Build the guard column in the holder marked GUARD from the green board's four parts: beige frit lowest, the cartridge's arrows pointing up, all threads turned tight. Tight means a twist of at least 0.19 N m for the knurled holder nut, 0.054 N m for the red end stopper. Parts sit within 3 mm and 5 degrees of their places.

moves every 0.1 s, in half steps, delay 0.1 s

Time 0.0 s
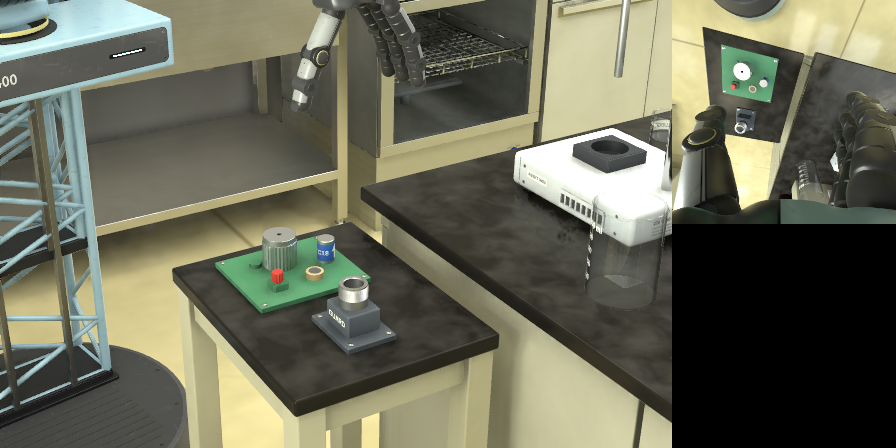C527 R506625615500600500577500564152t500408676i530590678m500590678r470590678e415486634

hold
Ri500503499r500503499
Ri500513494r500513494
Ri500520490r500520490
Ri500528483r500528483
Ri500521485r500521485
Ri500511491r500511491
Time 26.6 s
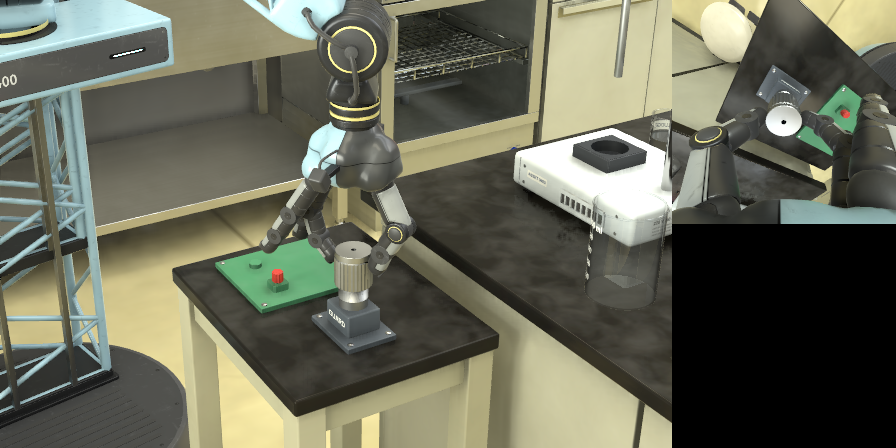C527 R505661559500600501413500550042t500466675i530606671m500531677r470595677e410528575

R500506500
R498506500
hold
hold
R500500500498522500500
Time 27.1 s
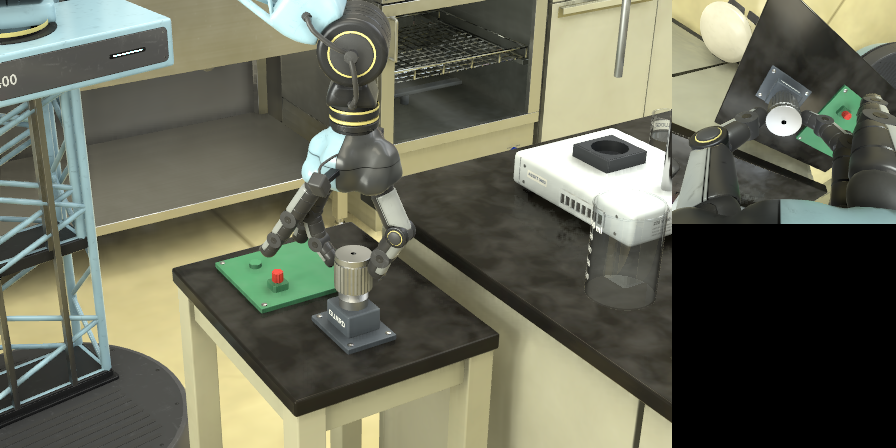C527 R505662559500600501413500550042t500466675i530606671m500531677r470595677e410528575

R500498500498546500500
R500498502500570500500
R500500500500586500500
R500500500500594500500
R500498502500594500500e525478531
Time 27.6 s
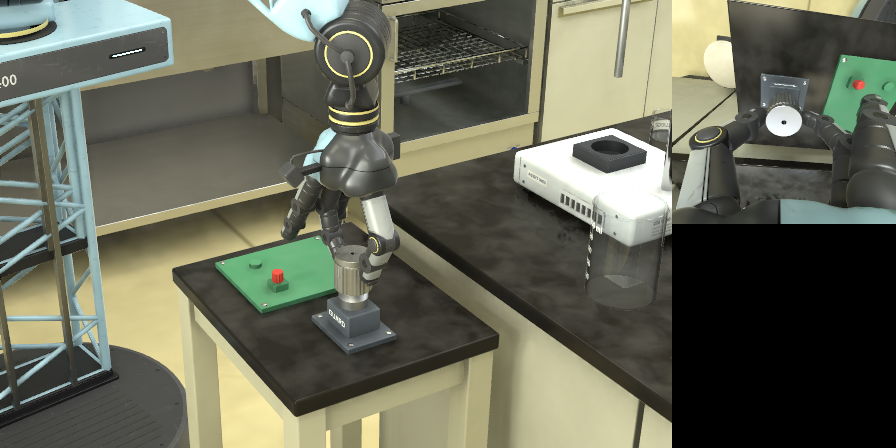C527 R505662559501600500453500588042t500466675i530606671m500531677r470595677e414524580

R500498500500594502500
R500498502500596502500
R500498502498598502500
R500498502498598500500
R500498500500598500500
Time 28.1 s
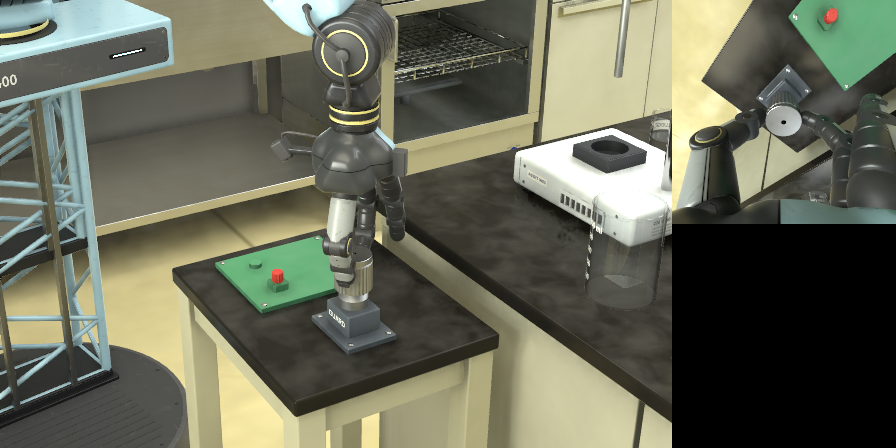C527 R505663560500600500540500592042t500466675i530606671m500531677r470595677e422518589

R500498500500598500500
R500498500500598502500
R500498502498600502500
R500498500498602500500
R500498500500604500500
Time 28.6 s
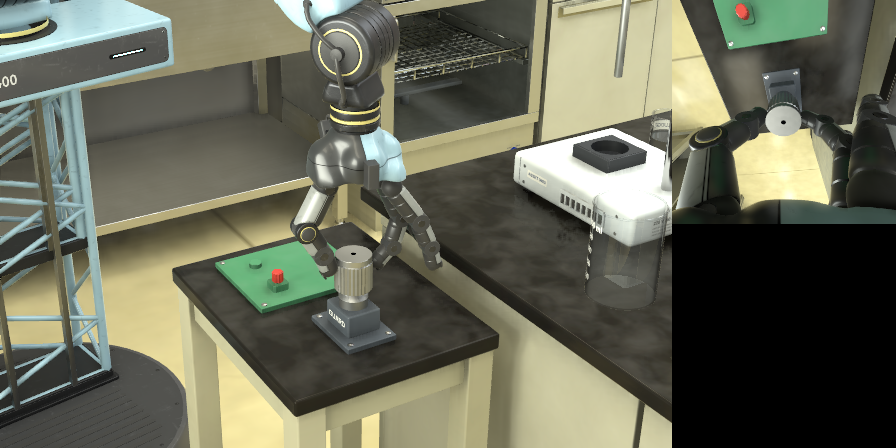C527 R505663559500600499597500523042t500466675i530606671m500531677r470595677e431514599

R502498500500604500500
R502498500500602502500
R502498500498602502500
R502498500498602500500
R502498500498602500500
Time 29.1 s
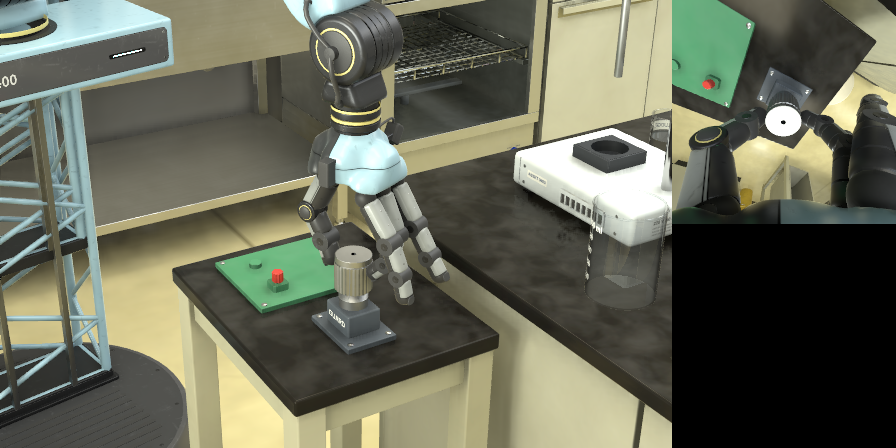C527 R505663559500600500575500434042t500466675i530606671m500531677r470595677e440513609

R502498500500602500500
R502498500500602500500
R502498498500604500500
R502498498500604500500
R502498498498602502500
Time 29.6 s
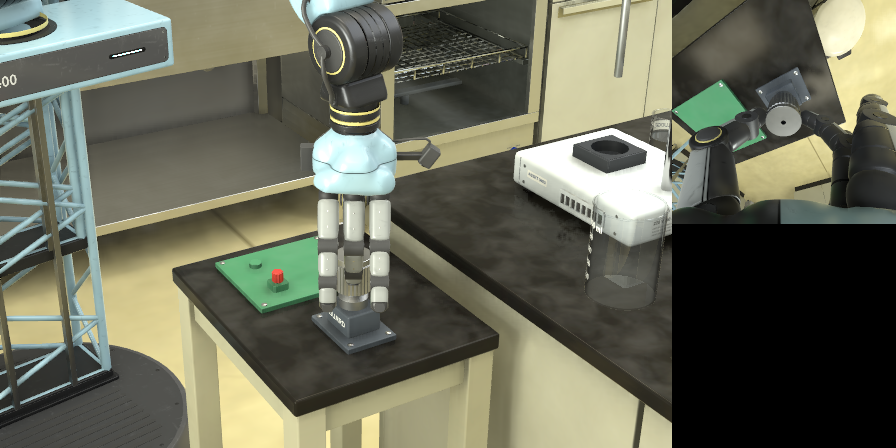C527 R505663559500600501488501401042t500466675i530606671m500531677r470595677e448513619

R502498498498602502500
R502498498498602500500
R500498498498602500500
R500496498500602500500
R502496498500602500500
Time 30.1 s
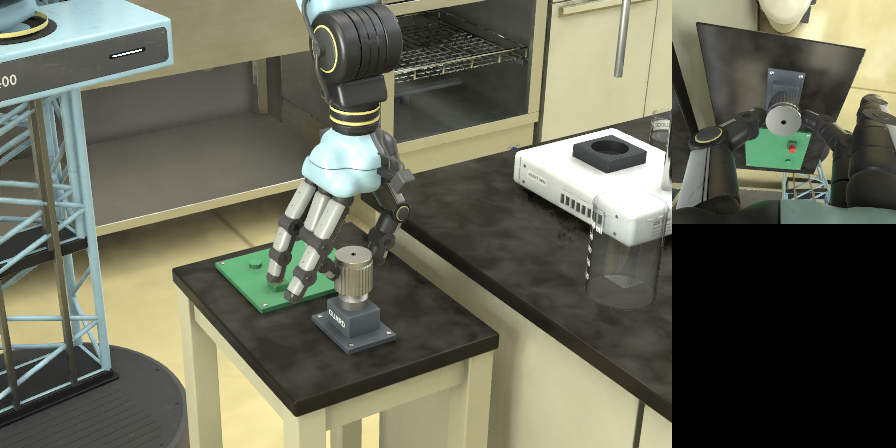C527 R504663560500600500412500452042t500466675i530606671m500531678r470595677e457516630

R500498498498600500500
R500496498498598500500
R500496498500598500500
R500498498500596500500
R500496498498596500500
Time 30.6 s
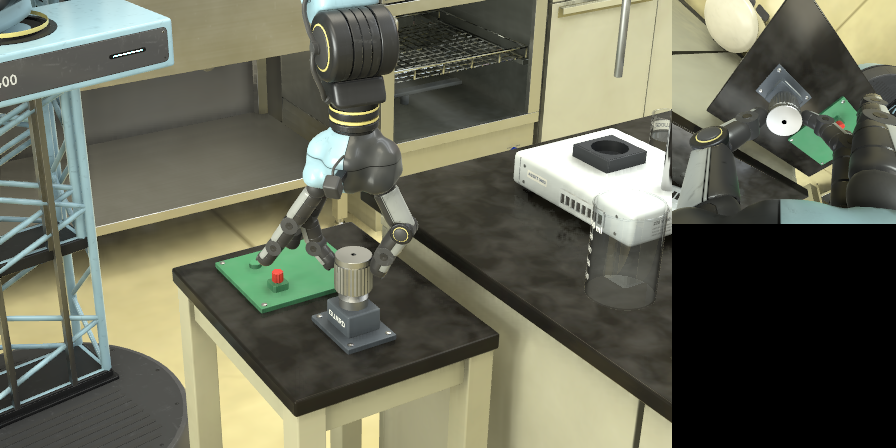C527 R505663560500600501409500542042t500466675i530606671m500532678r470595677e465521639

R500496498498580500500
R500498500500544500500
hold
R500496498
hold
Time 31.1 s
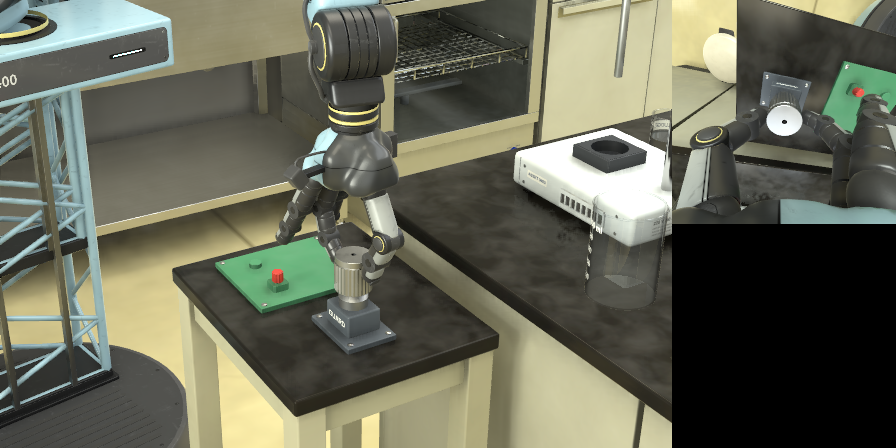C527 R505663560501600501438500578042t500467675i530606671m500532678r470595677e469524645

R500498498t500506499i500501499m500489497
R500498498500496500500t500501500i500501500m500498500
R500498500500490500500t500499500i500501500m500501500
R498500500500478500500
R498500500500460500500t500498500
R498500500500432500500m500500499
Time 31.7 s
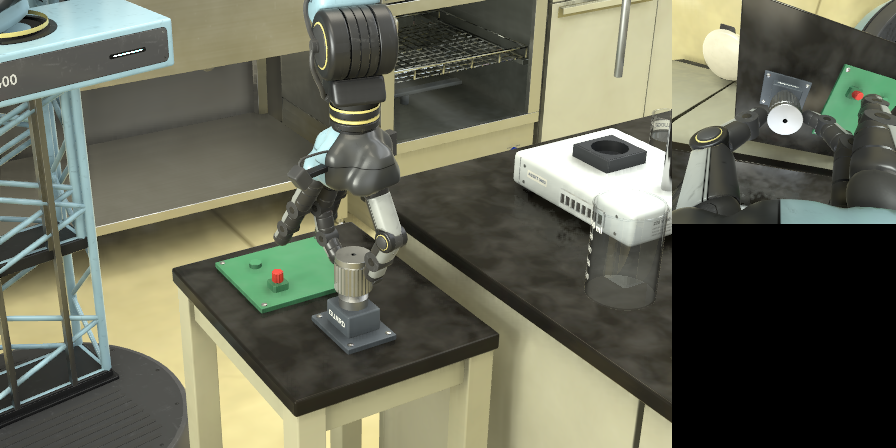C527 R505663560501600500432500573046t500466676i530607671m500535678r470595677e469524644

R498500500500412500500t500495500m500503500
R498500498500402500500m500504500
R498500498500400500500i500503498m500503500r500504498
R498500500500400500500i500508495r500516491
R500500500502400500500i500514490r500517491
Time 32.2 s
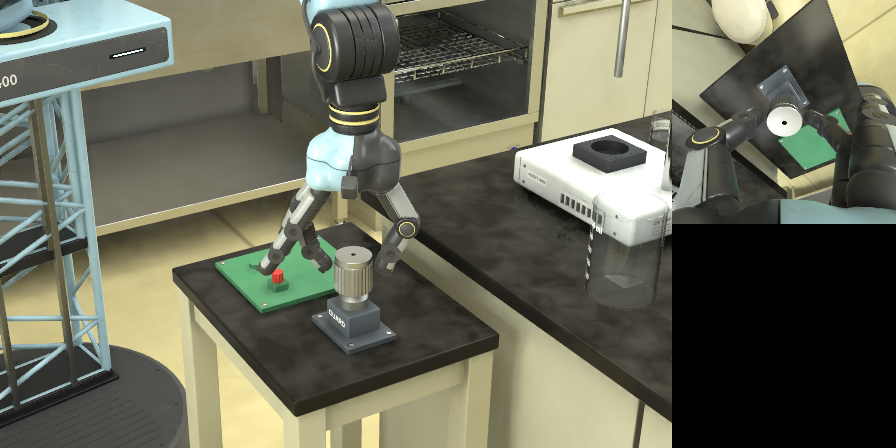C527 R505663559500600500400500504053t500461676i530606672m500538678r470595676e462519636

R500500500502400500500t500499500i500510492r500516490
R500500500500402500500i500508493r500515489
R500500500500402500500i500508493r500512491
R500498500500400500500r500509493
R500500498502398500500i500505496
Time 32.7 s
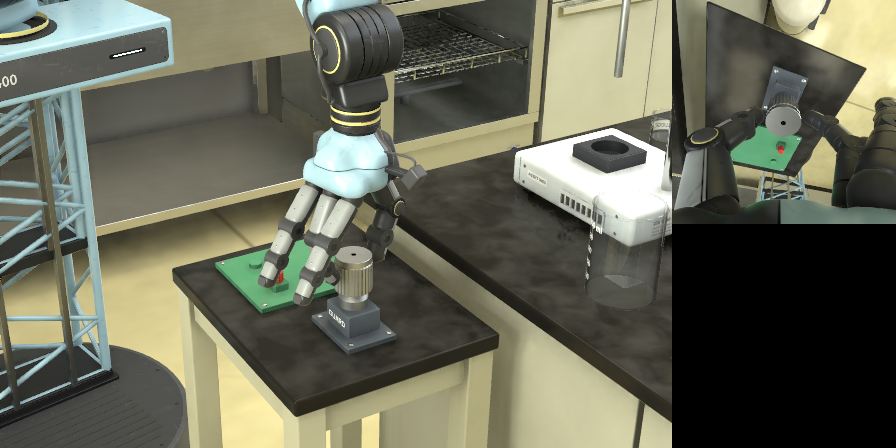C527 R505663559499600500437500422055t500460676i530620661m500538678r470621661e454515626

R500500500502398500500
R500500500502396498500r500501499
R500500502502396498500
R498498500500396500500
R500500500500396500500
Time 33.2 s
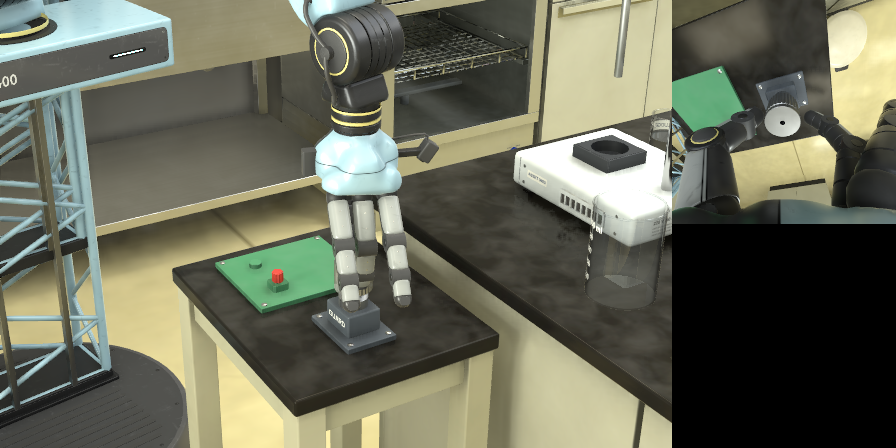C527 R505663559500600500529500404055t500460676i530625657m500538678r470624657e445513616

R500500500502396500500
R498500500502396500500
R500500500500396498500
R500500502500398498500
R500500502502400500500
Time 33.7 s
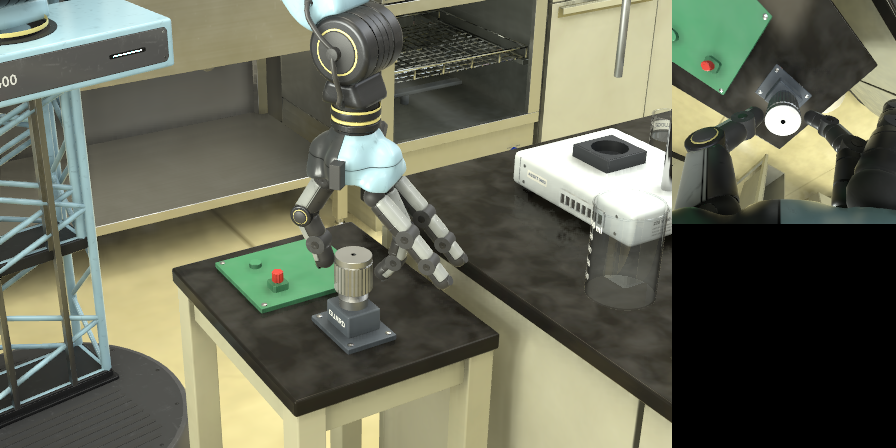C527 R505663559500600499595500470055t500460676i530625657m500538678r470625657e436513606

R500500500502402500500
R500500500500402500500
R498500500500402500500
R498502502502400500500
R500502500502400500500
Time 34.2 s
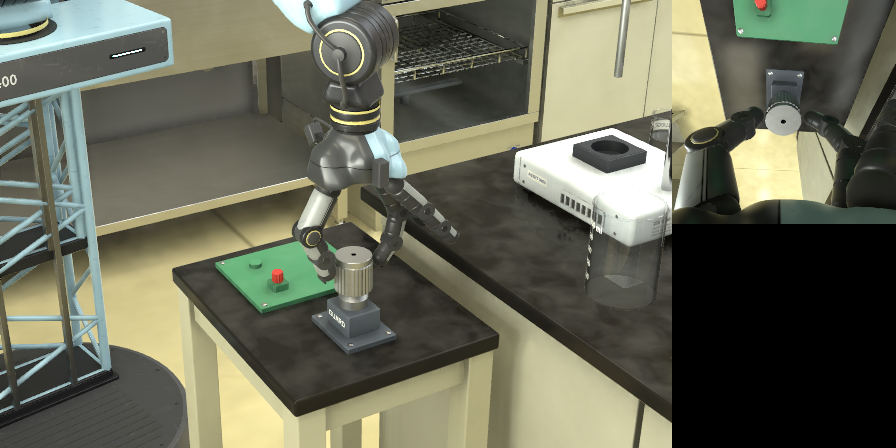C527 R505663559500600499581500559055t500460676i530625657m500538678r470625657e428515596

R500500500500402498500
R500500502500404498500
R498500502502404500500
R498500500502404500500
R500500500500406500500
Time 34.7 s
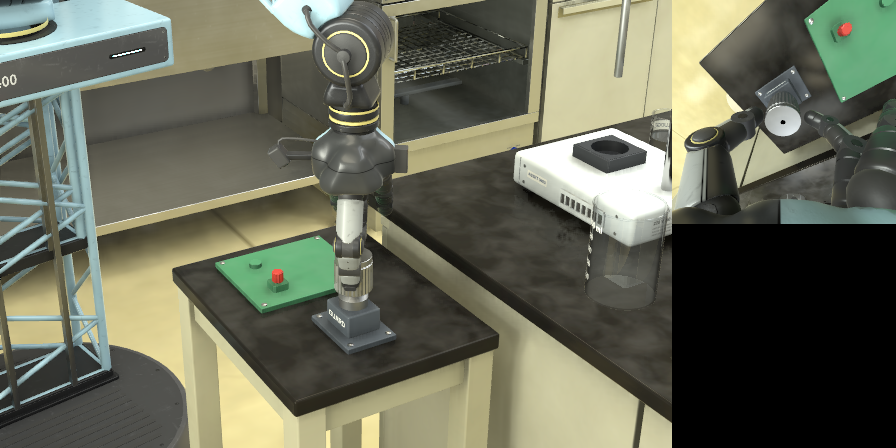C527 R505663560500600500503500600055t500460676i530625657m500538678r470625657e419520586

R500500500500406498500
R500502500500406498500
R498502498500406500500
R500500500502408500500
R500500502502426500500
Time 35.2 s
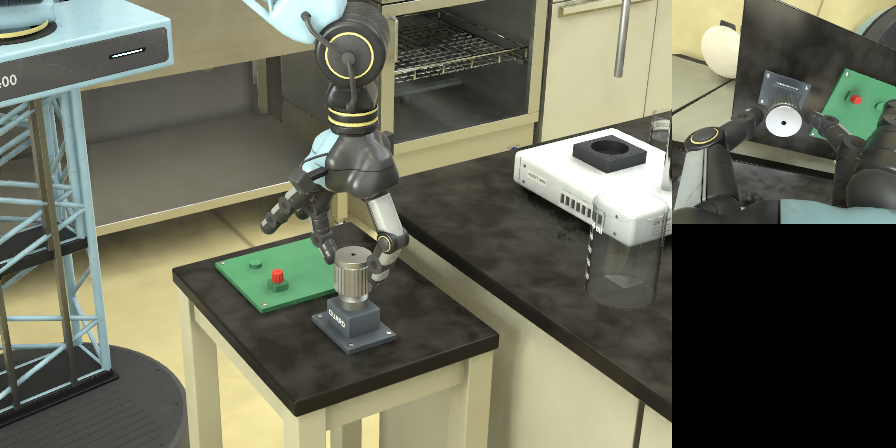C527 R504663559500600500424500565055t500460676i530625657m500538678r470625657e412527577

R498500500500462500500
hold
hold
hold
R502500500500502500500t500503500m500497500
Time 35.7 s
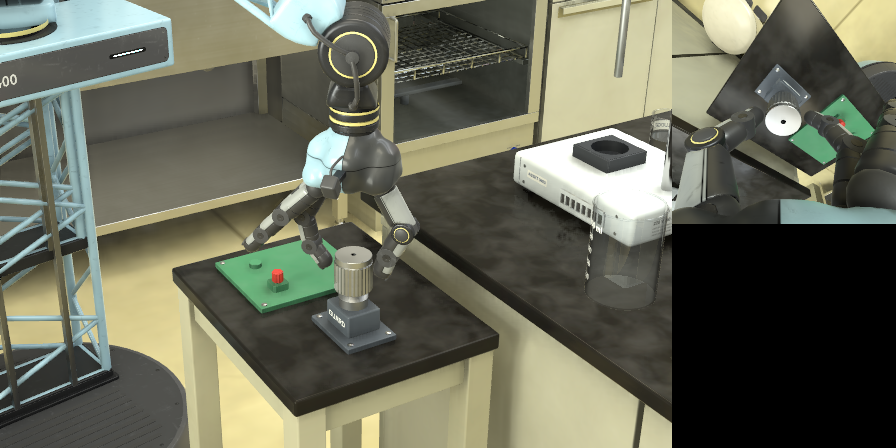C527 R504663560500600500407500536055t500460676i530625657m500538678r470625657e409530574

R504500502500504500500t500505500m500495500
R502500502500506500500
R500500500500506500500t500505500m500495500
R500500500500506500500t500505500m500495500
R500500502500506500500t500500501m500499500
